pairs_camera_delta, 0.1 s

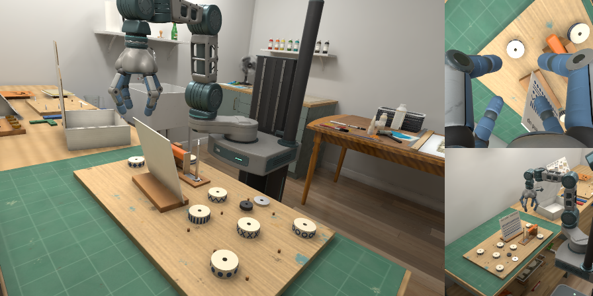R -245 -120 741, -9 93 35, 77 29 -56, 72, tips 0 -43 158, 47 0 158, 0 47 158, -47 0 158. Base. Camera 374, 10 -93 -34

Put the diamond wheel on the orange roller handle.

position x=-4 y=+22 z=+8 rotation rx=-0.4 ry=-1.0 rz=-0.3 grip=-7 thumb thumb_x=+0 thumb_y=+2 thumb_z=+0 index index_x=-6 index_y=+0 index_z=+0 middle middle_x=+0 middle_y=-6 middle_z=+0 ring ring_x=+6 ring_y=+0 ring_z=+0 | base forward=+0 left=+0 turn_left=+0.0
